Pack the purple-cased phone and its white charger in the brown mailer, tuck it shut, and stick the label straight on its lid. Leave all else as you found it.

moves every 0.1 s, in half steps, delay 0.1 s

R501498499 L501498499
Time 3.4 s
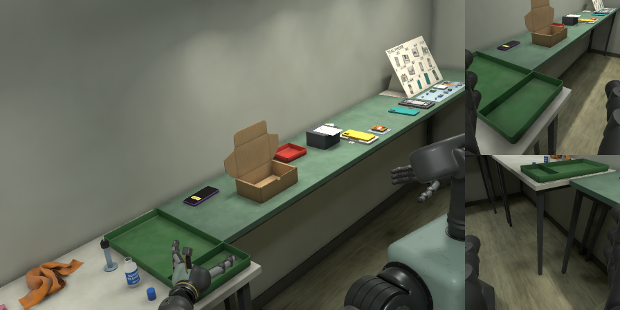C524 R624703611404516475474491596126t500425645i523574647m500574647r477574647e723711559 L463686513519508598597512480126t500576645i523426647m500426647r477426647e495727406

Lt500502499i500498499m500498499r500498499
Lt500510494i500490495m500490495r500490495
Lt500519487i500480489m500480489r500480489
Lt500524482i500475484m500475484r500475484
Lt500520484i500480486m500480486r500480486
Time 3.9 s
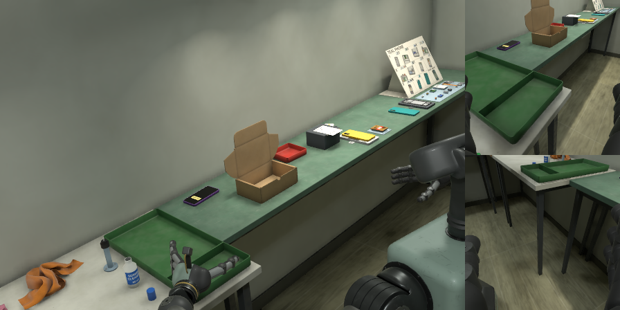C524 R624703611404516475474491596126t500425645i523574647m500574647r477574647e723711559 L463686513519508598597512480126t500589636i523410638m500410638r477410638e495727406

hold
hold
hold
hold
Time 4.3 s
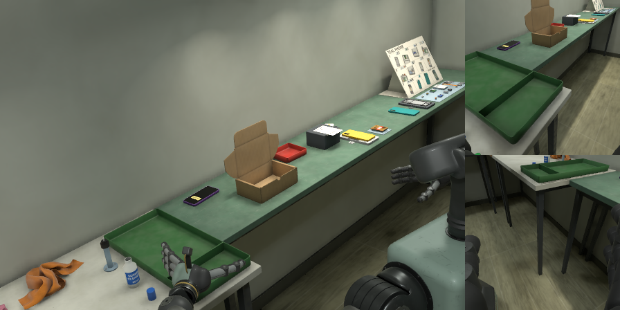C524 R624703611404516475474491596126t500425645i523574647m500574647r477574647e723711559 L463686513519508598597512480126t500601626i523399629m500399629r477399629e495727406

Ri500503499r500503499
Ri500511495r500511495
Ri500517491r500517491
Ri500520489r500520489
hold
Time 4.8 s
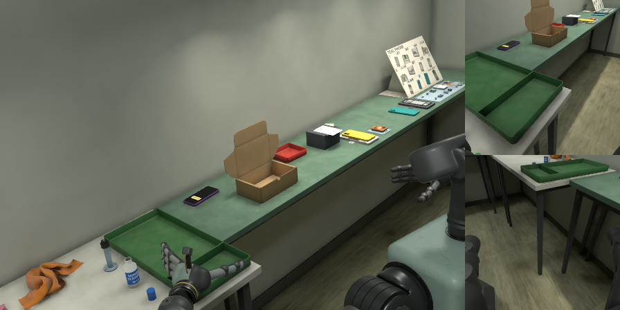C524 R624703611404516475474491596126t500425645i523589640m500574647r477589640e723711559 L463686513519508598597512480126t500602625i523398629m500398629r477398629e495727406

Ri500513491r500513491
Ri500507494r500507494
hold
Ri500504496r500504496
R500496497 L500496497
R500490497e500490500 L500490497e500490500
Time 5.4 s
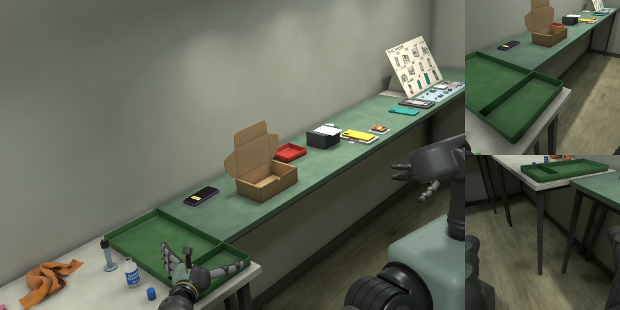C524 R624703611404516475474491596126t500424645i523599632m500574647r477599632e723711559 L463686513519508598597512480126t500602625i523398629m500398629r477398629e495727406

R501480499e500480500 L501480499e500482500
R501472499e500470500 L501472499e500472500
R501464499e500464500 L501464499e500464500
R501456499e499458501 L501456499e499458501
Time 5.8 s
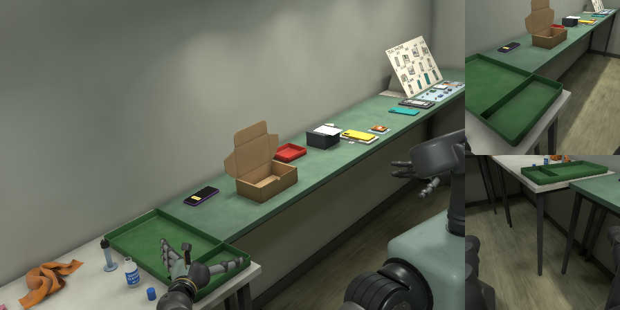C524 R624699611404516475474491596126t500424645i523599633m500574647r477599633e723705559 L463681513519508598597512480126t500602625i523398629m500398629r477398629e495721406

R502450496e500456503 L503450497e496454501
R500448497e500456503 L500448497e496454501
R501454499e499458501 L500454497e497456500
R501458499e500458500 L501460499e500460500
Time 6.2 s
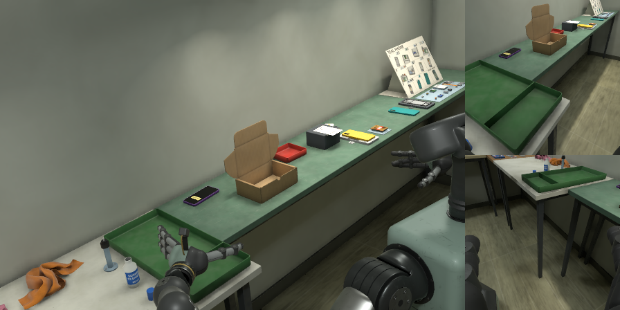C524 R624688611404516475474490596126t500424645i523599633m500574647r477599633e723696560 L463670513519508598597512480126t500602625i523398629m500398629r477398629e494711407

R501460499e500460500 L501460499e500460500
R501462499e500460500 L501460499e500460500
R500460497e500460500 L501458499e500460500
R500460497e500460500 L503460497e500460500
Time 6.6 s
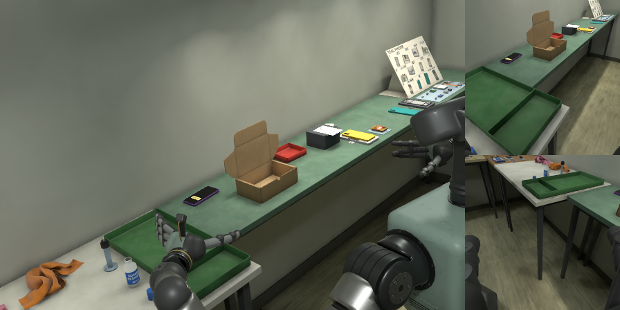C524 R624679611404516475474491596126t500424645i523599633m500574647r477599633e723687560 L463662513519508598597512480126t500602625i523398629m500398629r477398629e495703406

R501456499e499458501 L502458496e500460500
R503458497e500458500 L500458497e500460500
R503456497e500458500 L501456499e499458501
R500458497e500458500 L501458499e500458500
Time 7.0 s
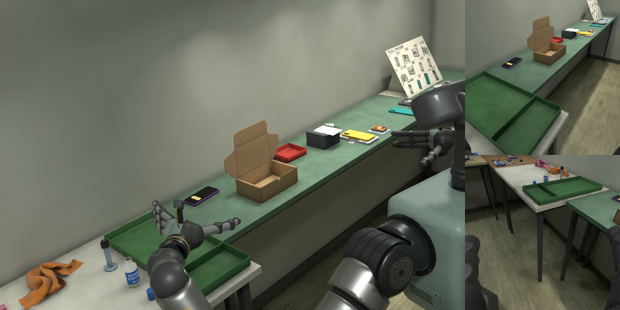C524 R624670611404516475474491596126t500424645i523599633m500574647r477599633e723678560 L463653513519508598597512480126t500602625i523398629m500398629r477398629e495694407

R501458499e499458501 L501458499e500458500
R501460499e500458500 L500460497e500460500
R501458499e500458500 L500458497e499460501
R500460497e500458500 L501458499e500460500
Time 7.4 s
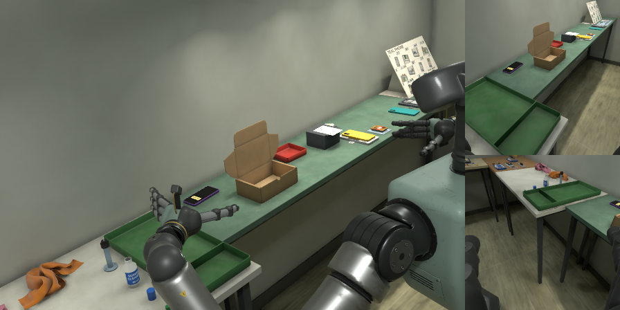C524 R624661611404516475474491596126t500424645i523599633m500574647r477599633e723669560 L463644513519508598597512480126t500602625i523398629m500398629r477398629e495685407

R500458497e500458500 L501458499e500458500
R501460499e500460500 L503460497e500460500
R503460497e499460501 L502460496e500460500
R503456497e499458501 L500456497e500458500
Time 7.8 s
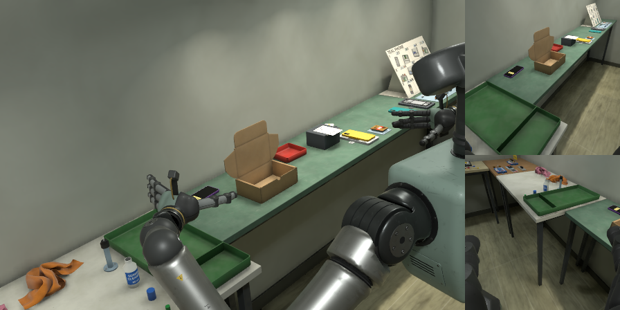C524 R624653611404516475474491596126t500424645i523599633m500574647r477599633e723660560 L463635513519508598597512480126t500602625i523398629m500398629r477398629e495676406

R500454497e500456500 L501456499e500456500
R500454497e500456500 L501456499e500456500
R501456499e500456500 L501456499e500456500
R501460499e500456500 L500458497e500458500
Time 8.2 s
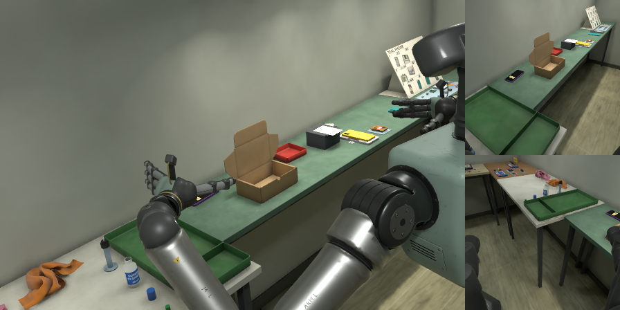C524 R624643611404516475474491596126t500424645i523599633m500574647r477599633e723651560 L463626513519508598597512480126t500602625i523398629m500398629r477398629e495666406

R501468499e501460499 L502466496e503464500
R503476497e501468499 L503476497e504472499
R502484496e500482500 L501484499e503482500
hold
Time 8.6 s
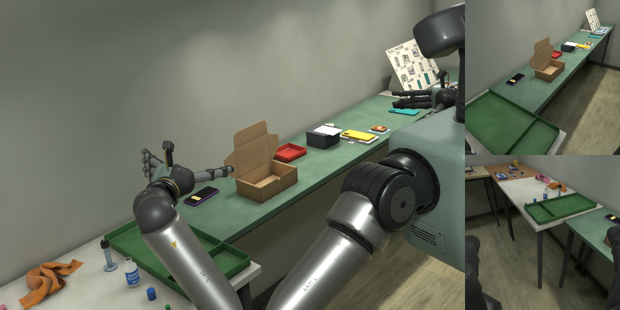C524 R624637611404516475474491596126t500424645i523599633m500574647r477599633e723644559 L463619513519508598597512480126t500602625i523398629m500398629r477398629e495660406

hold
hold
R501496499
hold
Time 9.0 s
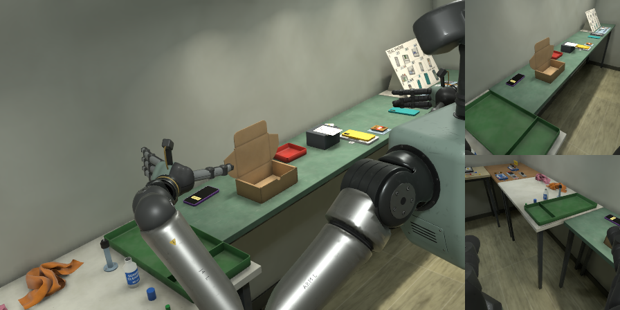C524 R624636611404516475474491596126t500424645i523599633m500574647r477599633e723644559 L463619513519508598597512480126t500602625i523398629m500398629r477398629e495660406

hold
B503498501
B507494501
B512489502
B517485503
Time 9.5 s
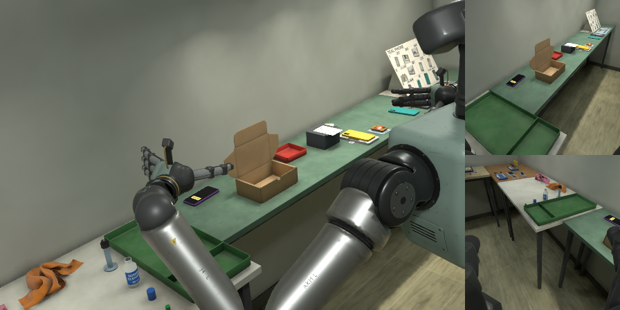C524 R624636614405516475473490596126t500424645i523599633m500574647r477599633e723644563 L463619515519508598597511481126t500602625i523398629m500398629r477398629e496660410

B522481504
B526477505
B530473506
B534470507
